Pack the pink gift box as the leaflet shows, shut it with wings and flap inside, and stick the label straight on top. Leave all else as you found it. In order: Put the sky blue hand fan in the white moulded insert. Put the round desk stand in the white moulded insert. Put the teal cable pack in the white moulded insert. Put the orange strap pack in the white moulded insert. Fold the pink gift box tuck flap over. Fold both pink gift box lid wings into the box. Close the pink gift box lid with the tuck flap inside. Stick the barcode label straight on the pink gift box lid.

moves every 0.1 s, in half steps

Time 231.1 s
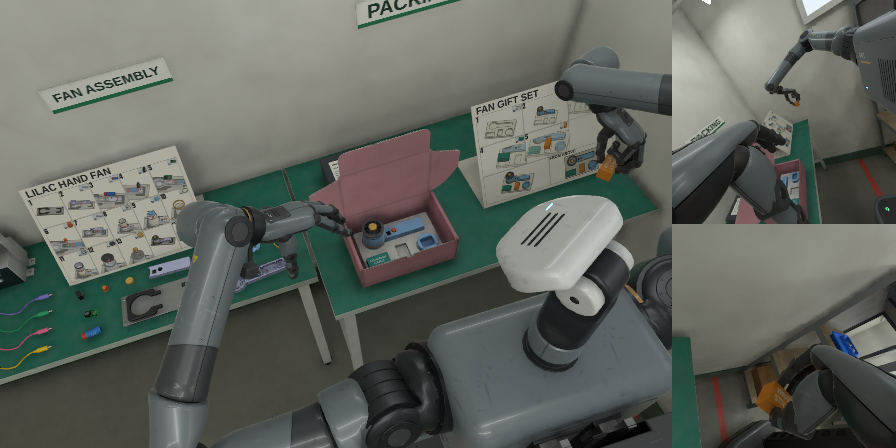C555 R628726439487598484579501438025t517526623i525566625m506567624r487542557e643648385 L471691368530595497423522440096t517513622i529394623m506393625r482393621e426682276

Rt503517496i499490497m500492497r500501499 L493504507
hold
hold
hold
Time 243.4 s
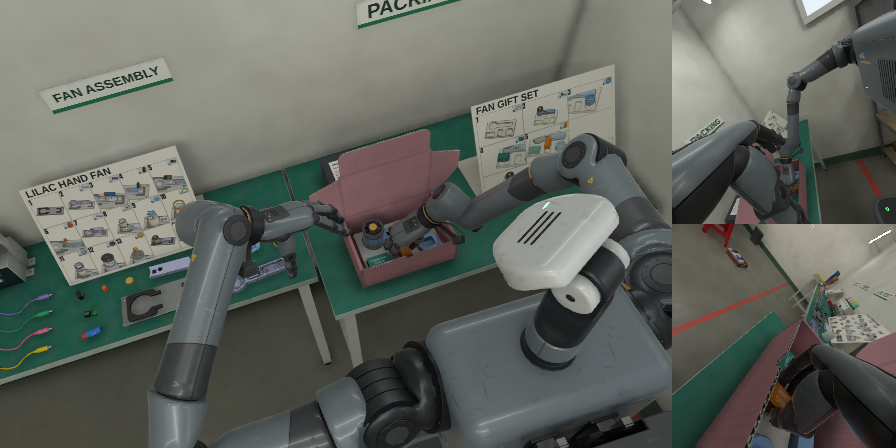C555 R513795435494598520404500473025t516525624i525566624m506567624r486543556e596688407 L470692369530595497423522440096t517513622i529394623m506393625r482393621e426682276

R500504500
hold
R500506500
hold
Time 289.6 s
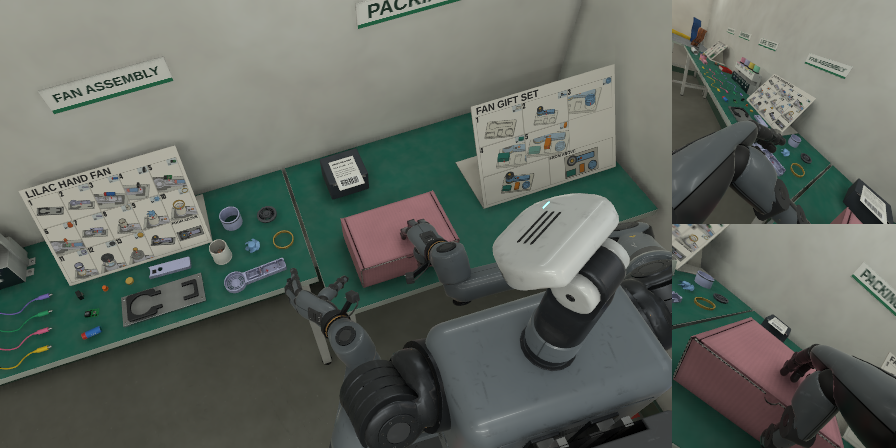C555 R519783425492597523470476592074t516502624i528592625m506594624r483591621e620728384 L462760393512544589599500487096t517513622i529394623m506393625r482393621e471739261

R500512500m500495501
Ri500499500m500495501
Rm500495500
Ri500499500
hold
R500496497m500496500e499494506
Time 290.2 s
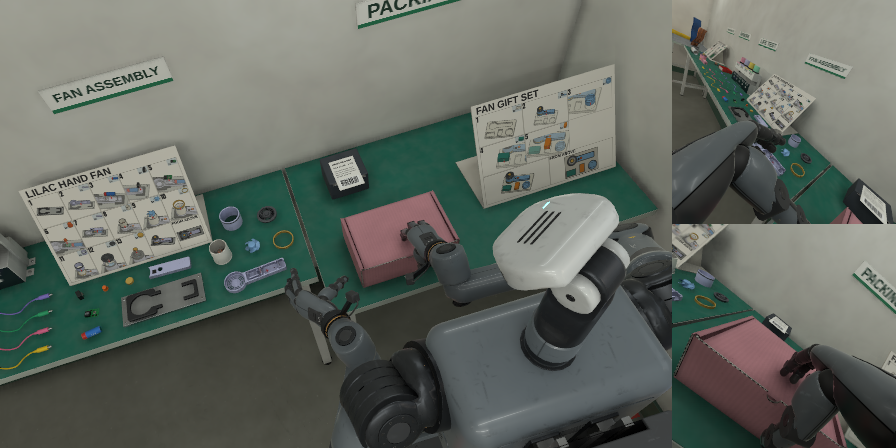C555 R519784425492597523470476592073t516502624i528591625m506591625r483591621e620729384 L462760394512544589599500487096t517513622i529394623m506393625r482393621e471739261

R501474494e504488509
R503446493m500499500e510484510
R505424489m500502500e512480514
R505416487m500503500e510478515
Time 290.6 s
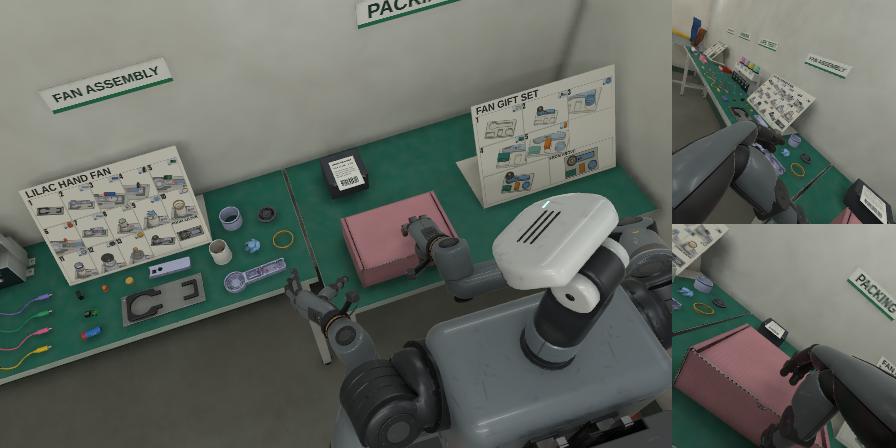C555 R520774423492597522470476592071t516502624i528591625m506588625r483591621e622726386 L462760394512544589599500487096t517513622i529394623m506393625r482393621e471739261

R505432489
R503452493
R500476497 L500502500
R500492500
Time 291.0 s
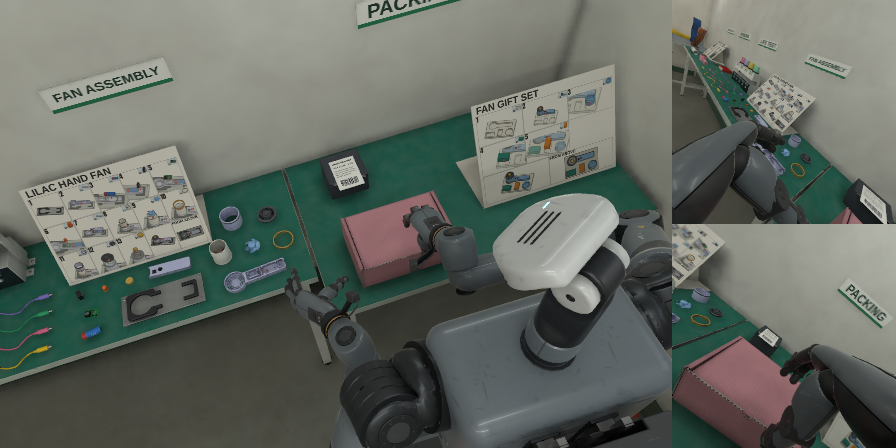C555 R520763421492597522470476592072t516502624i528591625m506591625r483591621e623723388 L462760394512544589599500487096t517513622i529394623m506393625r482393621e471739261

hold
hold
Re499494506
Re497468524
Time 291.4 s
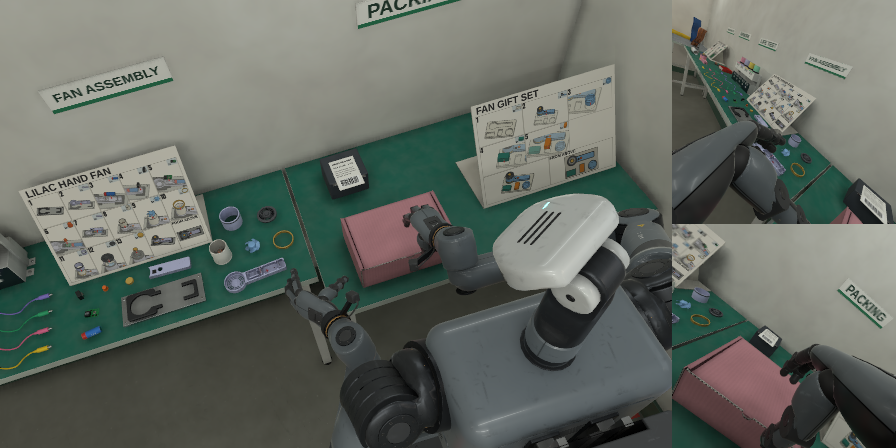C555 R520763421492597523470476592072t516502624i528591625m506591625r483591621e623723388 L462760393512544589599500487096t517513622i529394623m506393625r482393621e471739261

R498500501e494442541
Re489430544
R500500500e487428541
Re485428538
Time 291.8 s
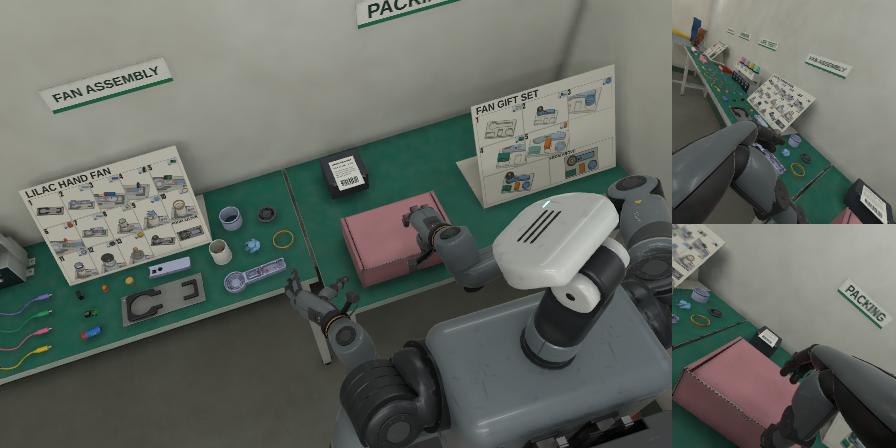C555 R520763421492597523471476592072t516502624i528591625m506591625r483591621e621709397 L462760394511544589599500487096t517513622i529394623m506393625r482393621e471739261

Re481424535
Re476422532
Re471428525
R501500502e471428521
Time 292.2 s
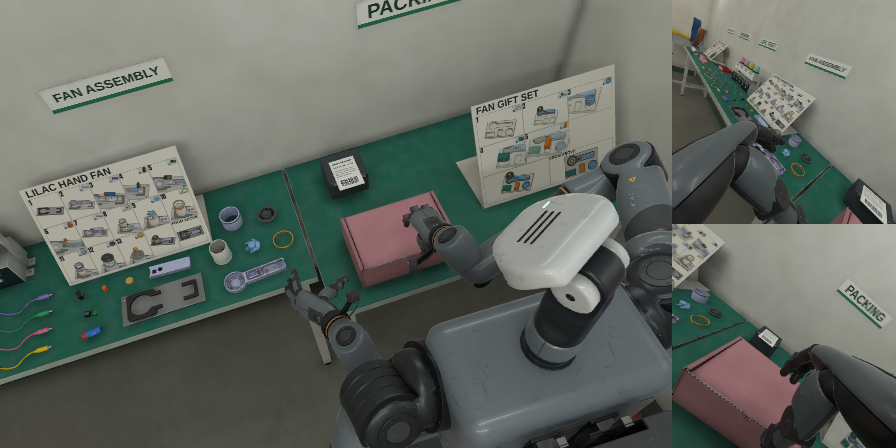C555 R520763421492597523471476593072t516502624i528591625m506591625r483591621e616693404 L462760394511544589599500487096t517513622i529394623m506393625r482393621e471739261

Re461426518
R500498500502500499500e460426513
R500498500e460430509 Le500500500
Re475454506
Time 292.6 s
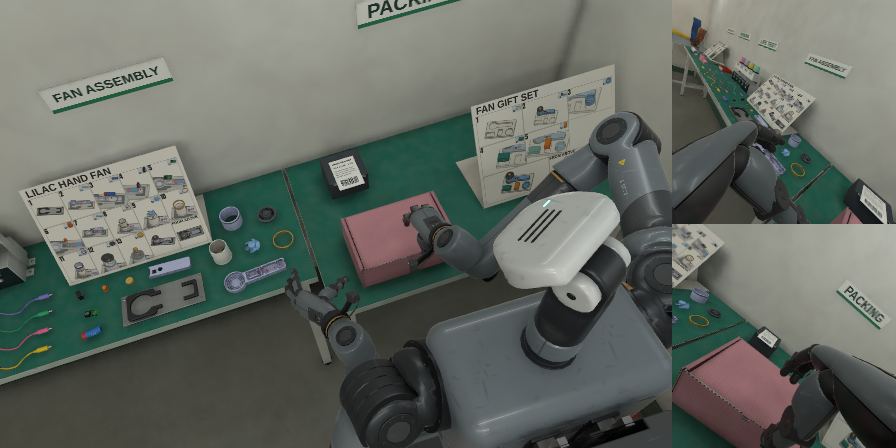C555 R520763421492597523471475592072t516502624i528591625m506591625r483591621e607677407 L462760393511544589599500487096t517513622i529394623m506393625r482393621e471738261

hold
hold
hold
B500500501
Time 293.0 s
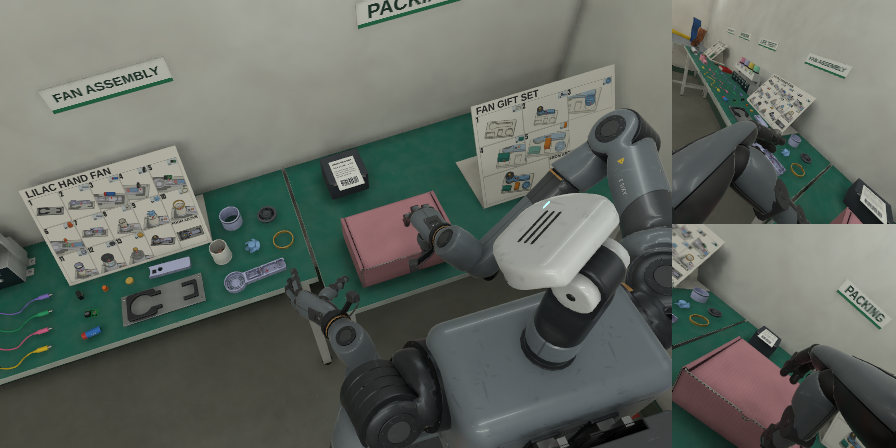C555 R520763421492597523471476592072t516502624i528591625m506591625r483591621e606675407 L462760394511544589599500487096t517513622i529394623m506393625r482393621e471739261

B504500508
B509500520
B515500532
L497502502 B521501542
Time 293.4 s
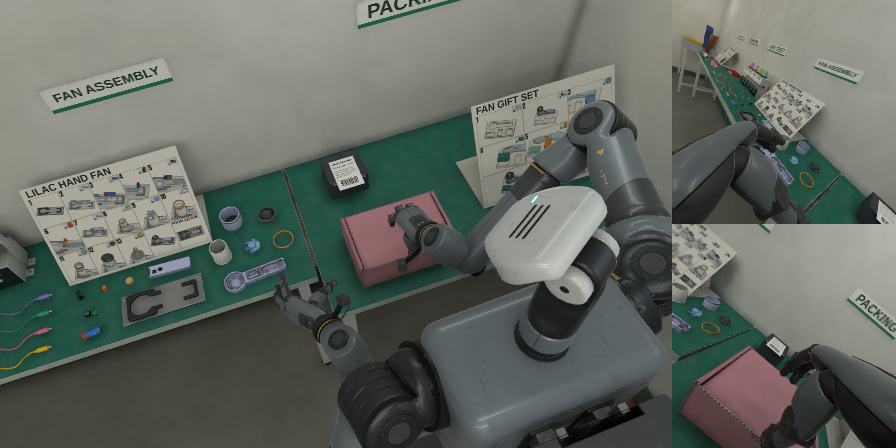C555 R509762422490597522463476590072t516502624i528591625m506591625r483591621e598675414 L453760390504544590600500496096t517513622i529394623m506393625r482393621e473739259

R497502502 L496502501 B526501551
R496502501 B529501556
B532501562
B533502570
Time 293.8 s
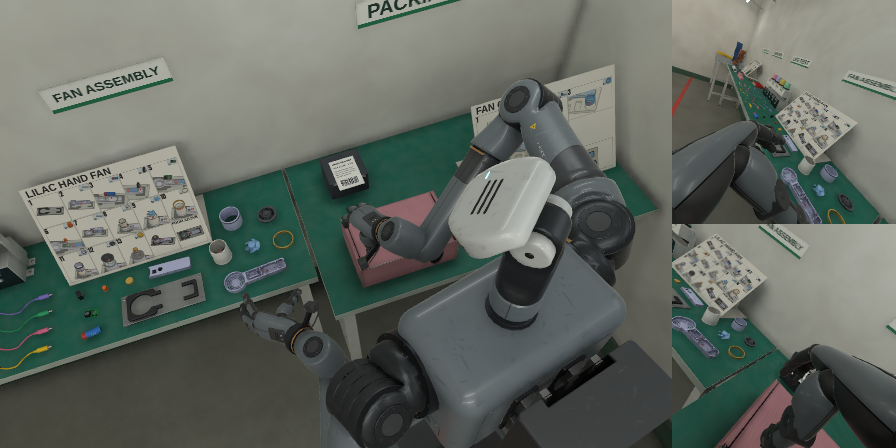C555 R481763424486597520447476581072t516502624i528591625m506591625r483591621e572676432 L432760382487544589599500515096t517513622i529394623m506393625r482393621e477738257

B534502572
B534502571
L499500498 B532502567
R500500500500498500500 B529501563
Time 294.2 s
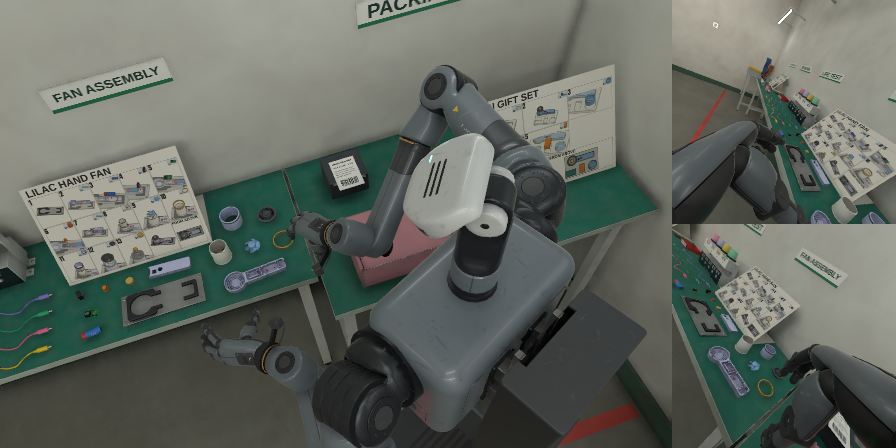C555 R449763419482597516430476567072t516502624i528591625m506591625r483591621e536676447 L411760367468544584593499536096t517513622i529394623m506393625r482393621e483738255

B524501553
R503498498500500500500 B520501544
B515501534
L503498500 B510500521
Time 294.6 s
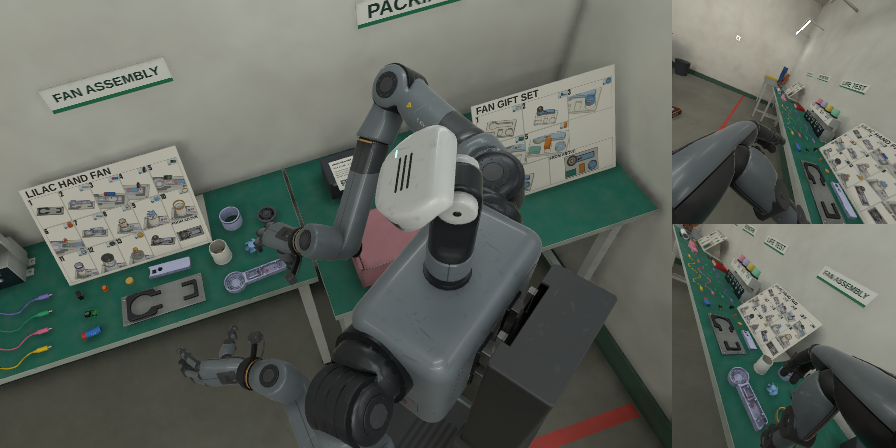C555 R433763413481597514422476558072t516502624i528591625m506591625r483591621e513675452 L401760357458544579588499547096t517513622i529394623m506393625r482393621e486738254

R503498500 B504500509
R505498504 L502498503
R506498501
hold
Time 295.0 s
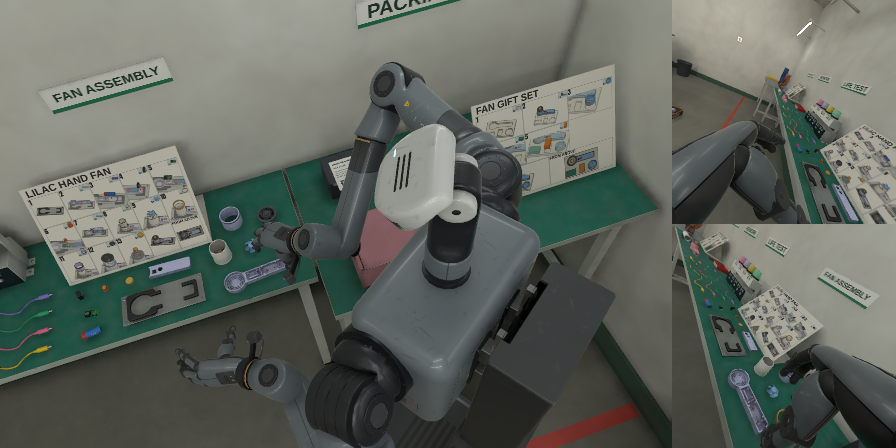C555 R433763414480597514422476557072t516502624i528591625m506591625r483591621e511675452 L401760357457544579588500548096t517513622i529394623m506393625r482393621e486739255

hold
hold
hold
hold
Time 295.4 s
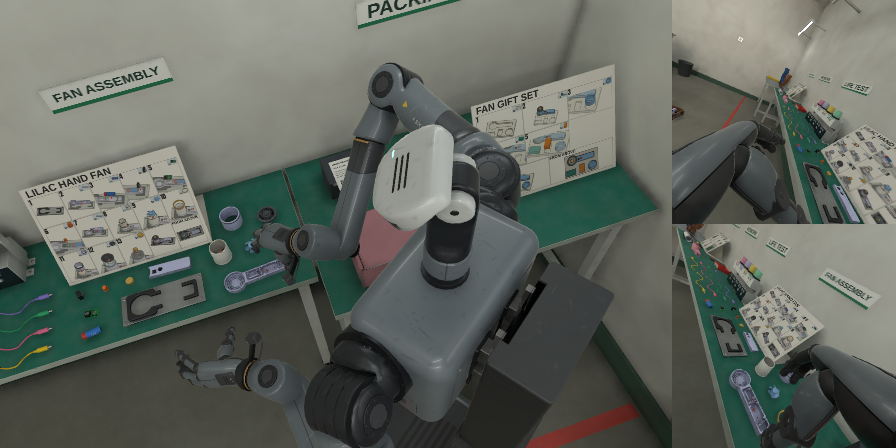C555 R432763413480597514422476557072t516502624i528591625m506591625r483591621e510675452 L401760356457544579588500548096t517513622i529394623m506393625r482393621e487739254

hold
hold
hold
Rt500499500i500502500m500501500r500499500
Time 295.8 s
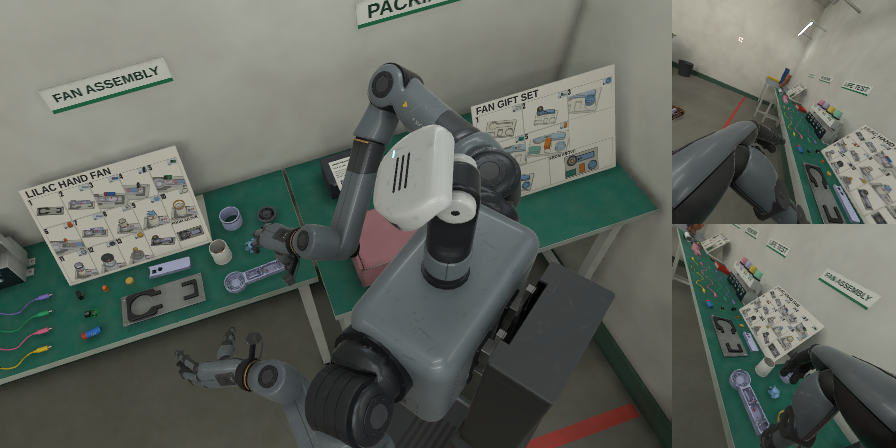C555 R432763413480597514421476557072t516502624i528591625m506591625r483591621e510675452 L401760356457544579588500548096t517513622i529394623m506393625r482393621e487739254

Rt500494500i501507500m500505500r501484497
Rt500489499i501509500m500511500r503458480
Rt501487498i501508500m500514500r503455460
Ri501508499m500511500r502471452
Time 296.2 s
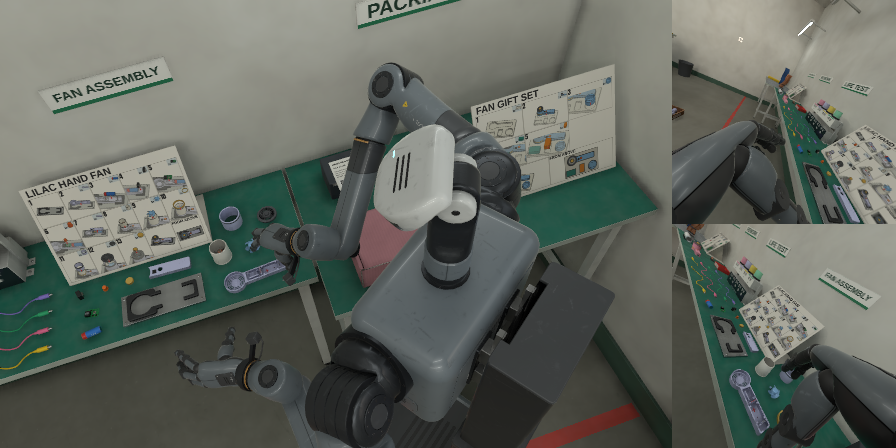C555 R432763413480597514421476557096t517490623i529602625m506604625r487544590e510675452 L401760356457544579588500548096t517513622i529394623m506393625r482393621e487739254

hold
hold
Rr500500496
hold
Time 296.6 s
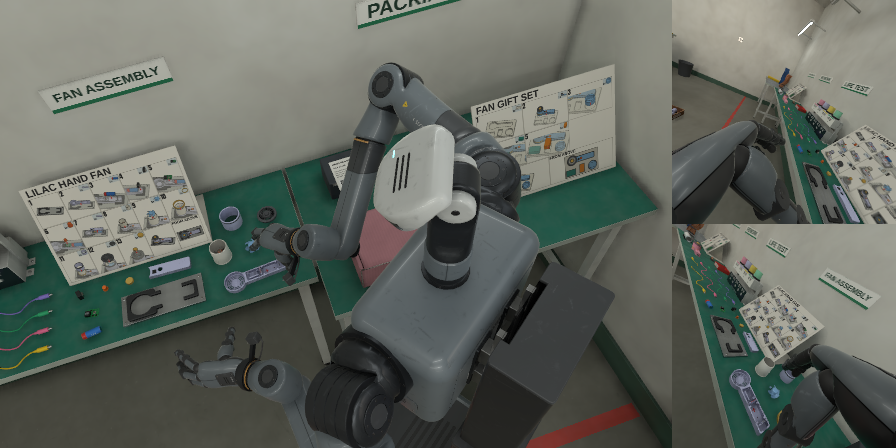C555 R432763413480597514421476557096t517487622i529604624m506607625r487541567e510675452 L401760356457544579588500548096t517513622i529394623m506393625r482393621e487739254

R507500507501502502500t500510502i500496501m500496500
R525502529503508505500t500516502i499490501m500490500
R546502551506516505500t500516501i499490500m500489500e535500519
R559504566509522509500t500511500i499492499m500489500e542498522
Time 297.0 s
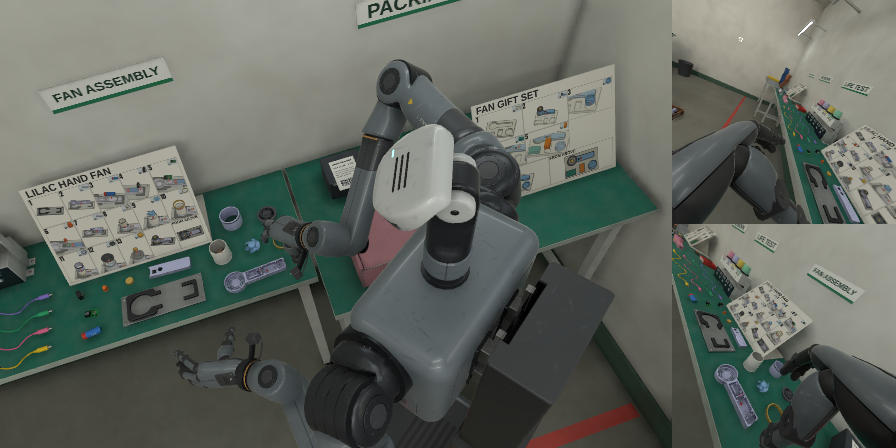C555 R439763421478596519427472563075t517504624i528593625m506596625r487541567e515676454 L401760356457544579588499548096t517513622i529394623m506393625r482393621e487738254

R565504572510522510500t500510500i499492499m500489500e551506520
R567504575510524508500t499513500i499490500m500488500e558506523
R566504576510524508500t499514500i499489500m500488500e567518522
R566506573511524509500t500510500i499489500m500488500e571526518
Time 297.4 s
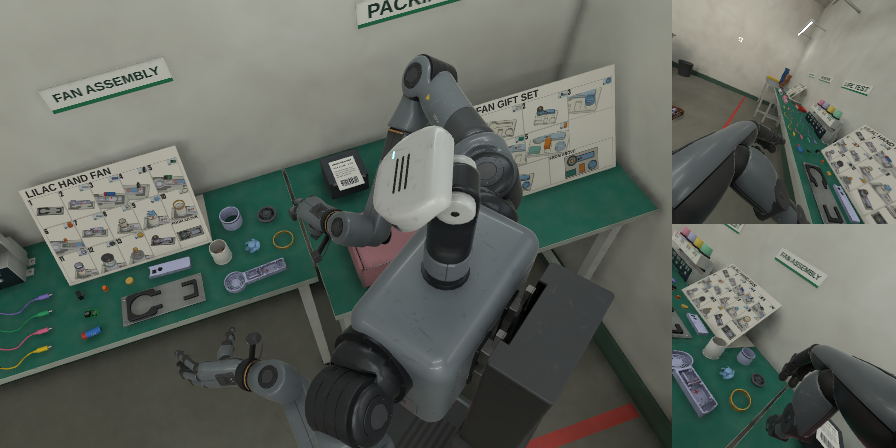C555 R453764438476592530442462572046t516518624i527581625m506582625r487541567e528678459 L401760356457544579588500548096t517513622i529394623m506393625r482393621e487739254

R566506573511524509500t500502500i499489500m500488500e576530515
R565506574512524506500t500501500i499495500m500494500
R566504576513524505500t500499500m500499500
R565504574513524505500t501510498i500495499m500496498r500500499e566514503
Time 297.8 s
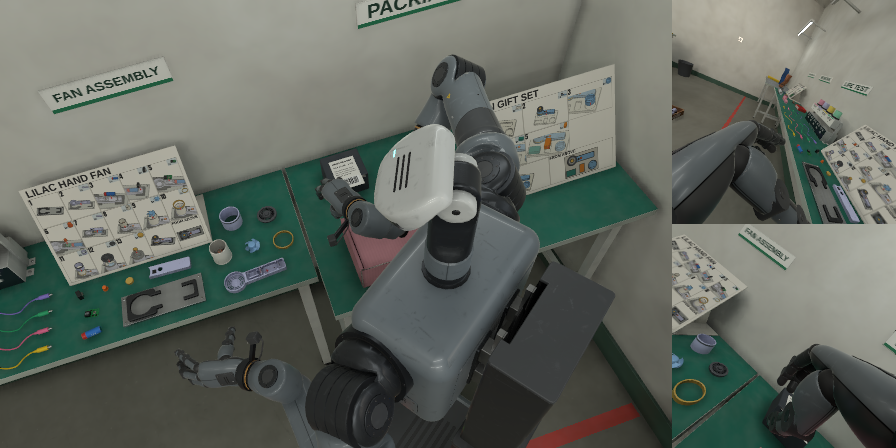C555 R468764455478588542457453577037t517520624i526573625m506574625r487541567e543682462 L401760356457544579588500548096t517513622i529394623m506393625r482393621e487739254

R565504574512524506500t500502500i500498500m500498500r500499500
R563506573512522506500t501507499i500495499m500495499r500500499
R556506566513520505500t500497500i500501500m500500501r500500501
R542504549510516503500t500498500e534510496
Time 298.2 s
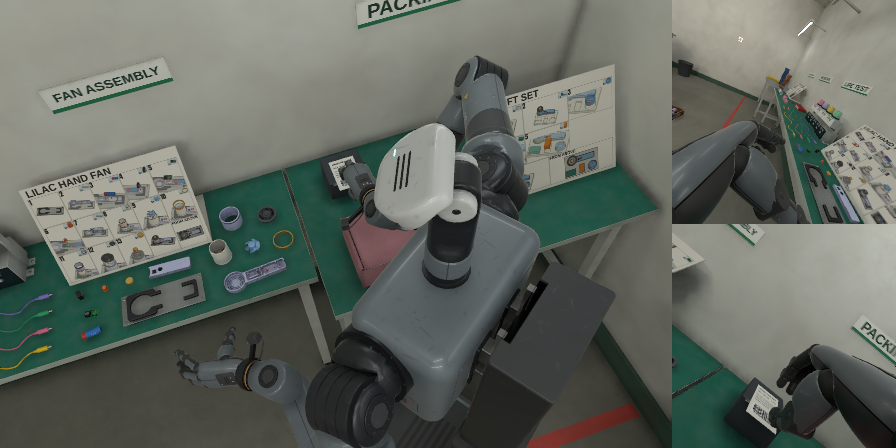C555 R481765470481583553472444578029t517525623i526570624m506570624r487540566e554683462 L401760356457544579588500548096t517513622i529394623m506393625r482393621e487738254

R526502530507510503500
R512500514
R502498503500502500500
R500500500
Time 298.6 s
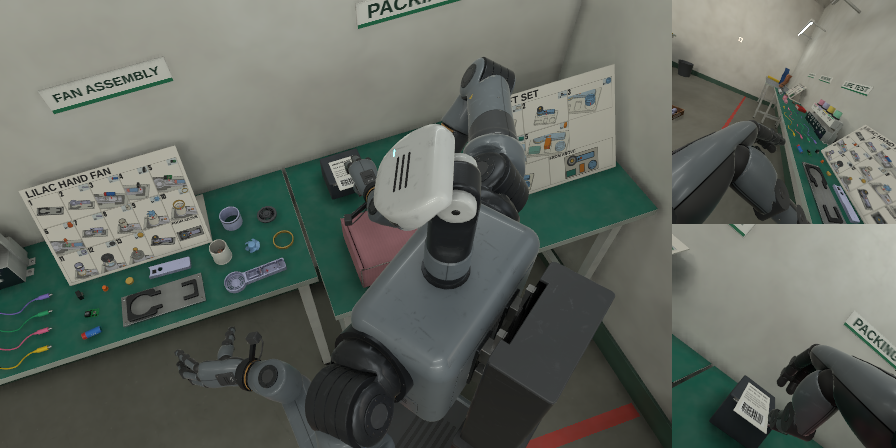C555 R483765473483582555475443578032t517523623i526571624m506571625r487540567e558684461 L401760356457544579588500548096t517513622i529394623m506393625r482393621e487739254

hold
hold
hold
R497530507
R495564513
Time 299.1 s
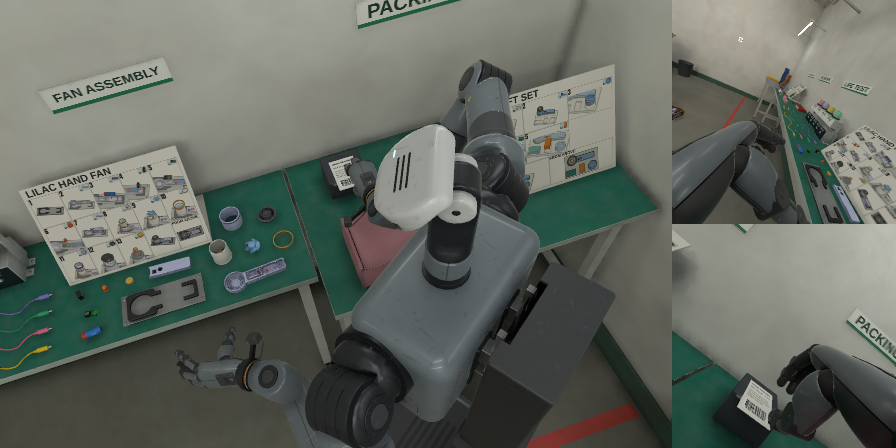C555 R483770474483582555475443578032t517523623i526571624m506571625r487540567e557686461 L401760356457544579588500548096t517513622i529394623m506393625r482393621e487739254

R492584520
R490588527501500502500t500501500i500498500m500498499e462550495
R488568538t500503500i500499500r500500499
R485540548500500500500t500501500i500499500m500499500
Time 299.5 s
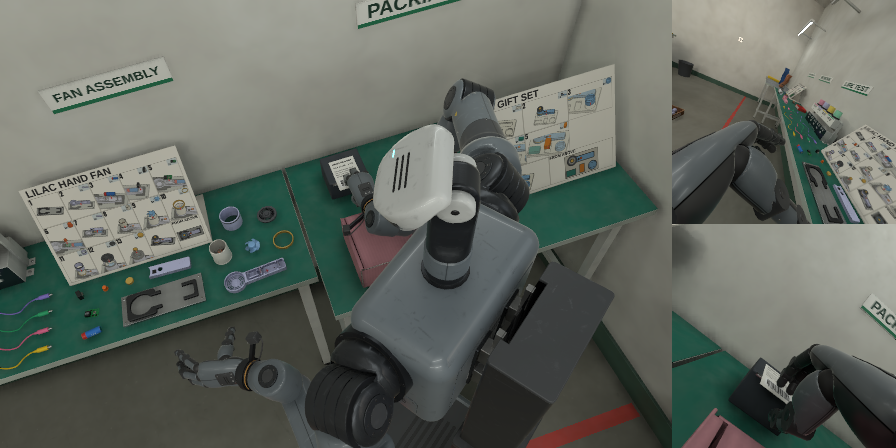C555 R480786481483581555476442578029t517525623i526570624m506569624r487540567e550696460 L401760356457544579588500548096t517513622i529394623m506393625r482393621e487739254

R486518546t500502500m500499500
R490506539t500506499i500497500m500497500r500500498
R495500523t500501500i500499500m500499500r500500501
Rt500498500m500501500r500500501
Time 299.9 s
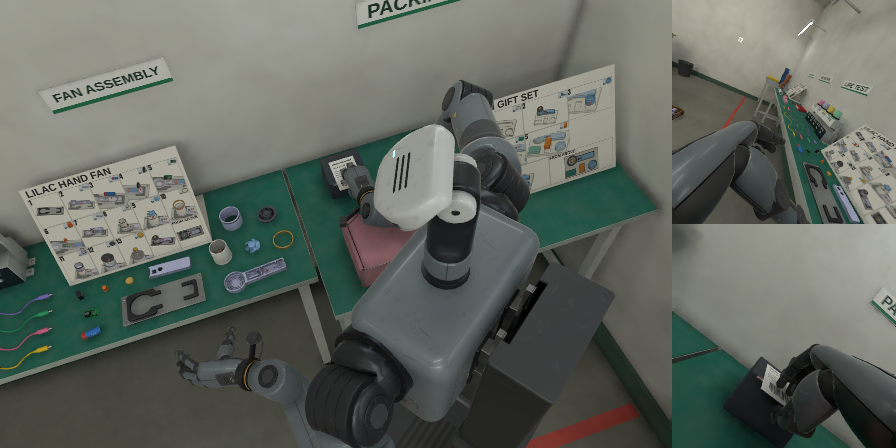C555 R478788488483582555476442578024t517527623i525568624m506568624r487540566e549697460 L401760356457544579588500548096t517513622i529394623m506393625r482393621e487739254

R498498501
Rt500501500i500498500m500498500
Rt500504500i500496500m500496500
Ri500496500m500496500
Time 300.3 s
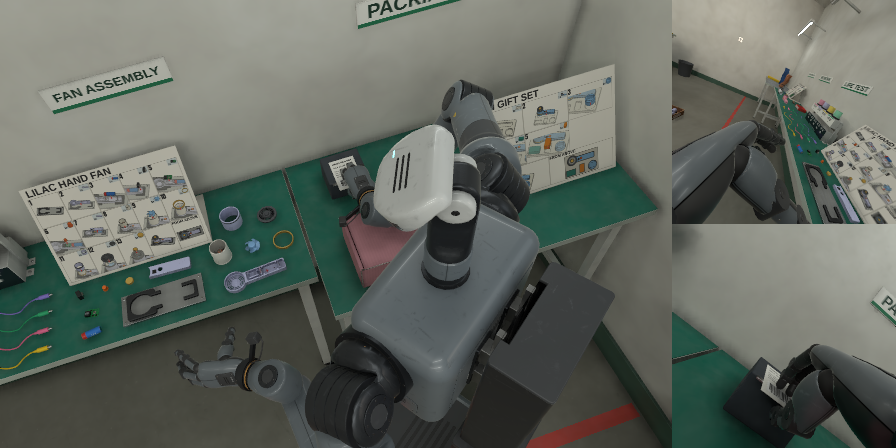C555 R478788488483582555476442578022t517528623i525566624m506566624r487540567e549697460 L401760356457544579588500548096t517513622i529394623m506393625r482393621e487739254

Rt500503500i500496500m500496500
Rt500503500i500496500m500501500
Ri500496500m500501500
Rt500503500i500495500
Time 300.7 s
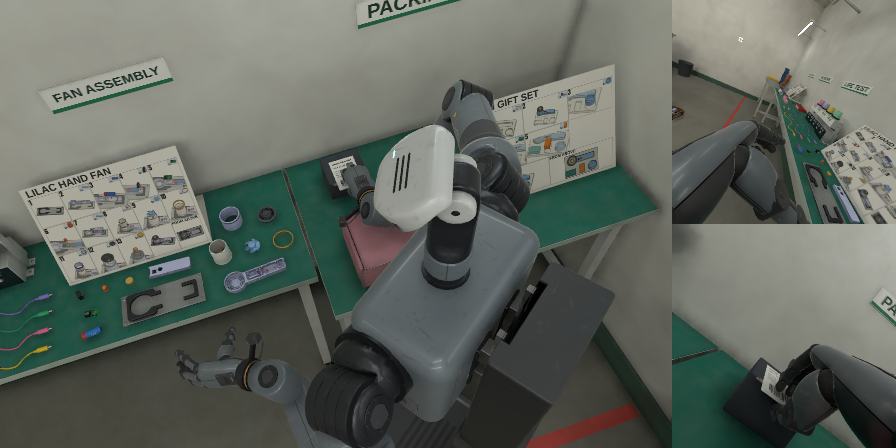C555 R478787488483582555476442578018t517530623i525563625m506567625r487540567e549697460 L401760356457544579588500548096t517513622i529394623m506393625r482393621e487739254

Rt500503500i500500499
Rt500504500i500500499
Rt500504500
Rt500501500i500498500m500499500
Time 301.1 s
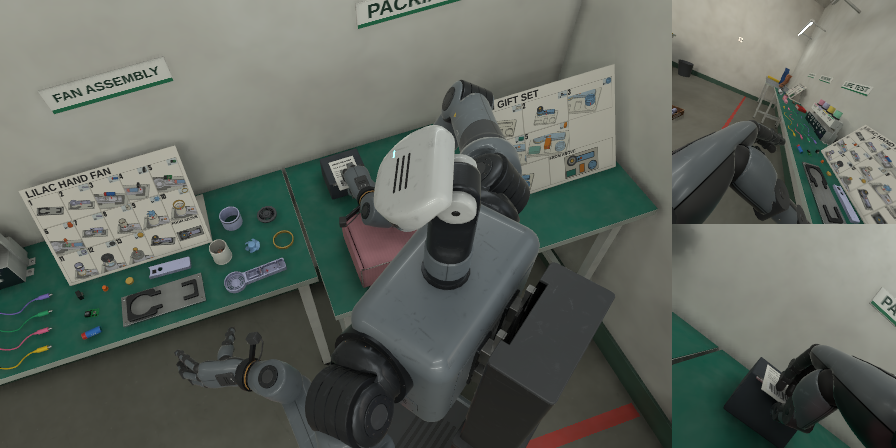C555 R478788488483582555476442578017t517532624i525564624m506567625r487540567e549697460 L401760356457544579588500548096t517513622i529394623m506393625r482393621e487739254

Rt500505498i500496499m500497499r500500499
Rr500500497
hold
Rr500500497
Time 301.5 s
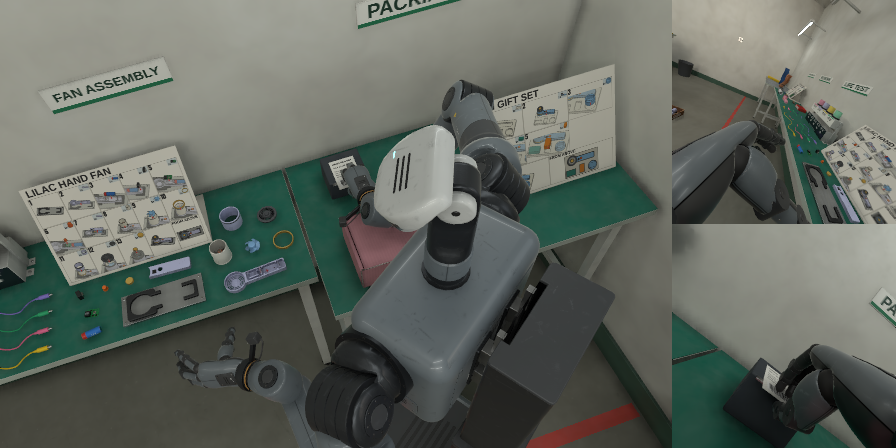C555 R478787488483582555476442578013t517534622i525562624m506565624r487540564e549697460 L401760356457544579588500548096t517513622i529394623m506393625r482393621e487739254

Rr500500497
hold
Rr500501498
R500498503
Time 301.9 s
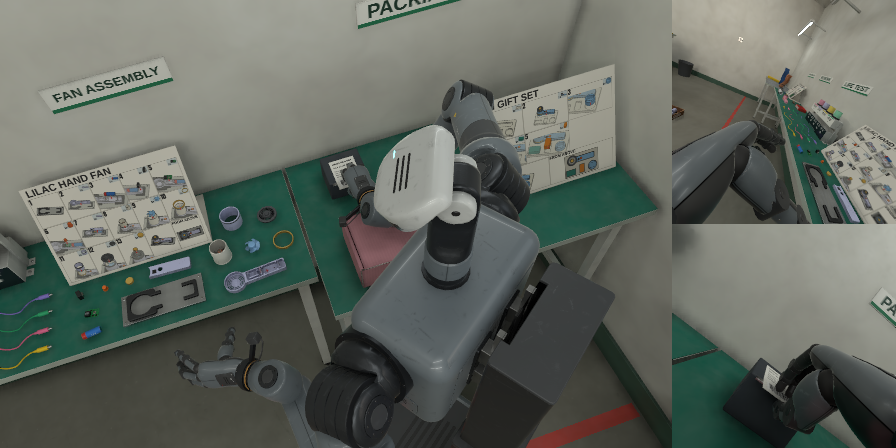C555 R478787488483582555476442578012t517535622i525562624m506564624r487541561e549697460 L401760356457544579588500548096t517513622i529394623m506393625r482393621e487739254

R500496503
R500494503t501503500i500497500m500499500r500500499
R499492506t501504500m500498500
R499492506t501505499i500498500r500501498
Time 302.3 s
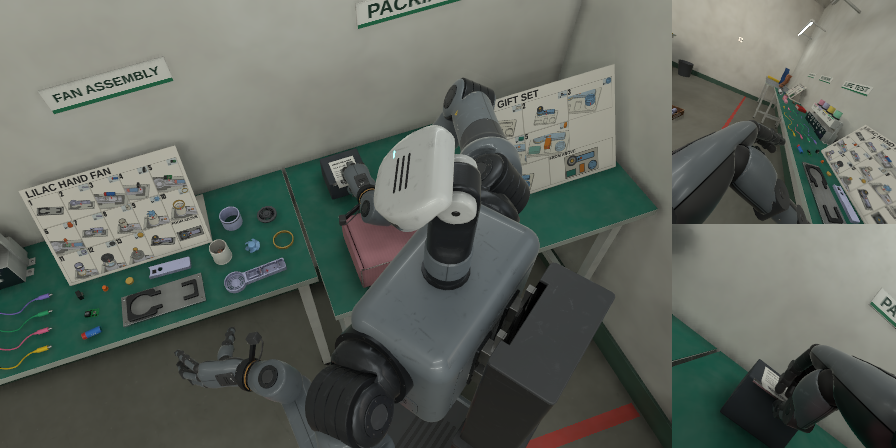C555 R478786488483582555476442578009t517536622i525559624m506563624r487541560e549696460 L401760356457544579588500548096t517513622i529394623m506393625r482393621e487739254

R499492506t501507498i500497499m500497499r500501498
R498496504i500497499m500497499r500501498
R498498504t500504499r500501498
hold
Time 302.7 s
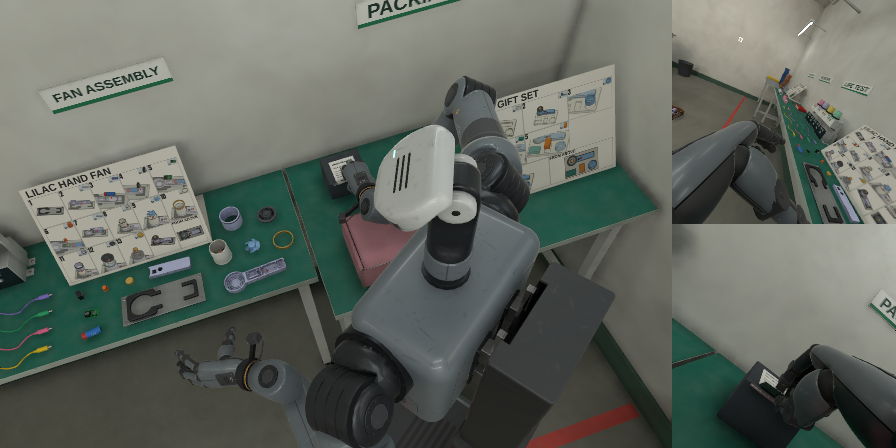C555 R478784489483582555476442578001t518541621i524557623m506560623r486543557e550695460 L401760356457544579588500548096t517513622i529394623m506393625r482393621e487739254

Ri500498500
R500500500
R500498500m500499500
R500492497t500503500i500497499
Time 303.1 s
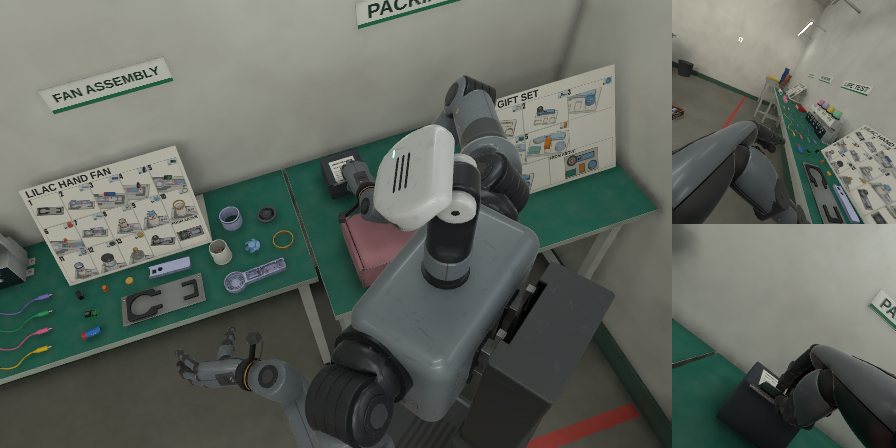C555 R478784489483582555476442578000t518541621i524557624m506559623r486543557e550695460 L401760356457544579588500548096t517513622i529394623m506393625r482393621e487739254

R501488494
R501484492i500497499m500499500
R505480487t501504499i500496499m500498500
R507472478
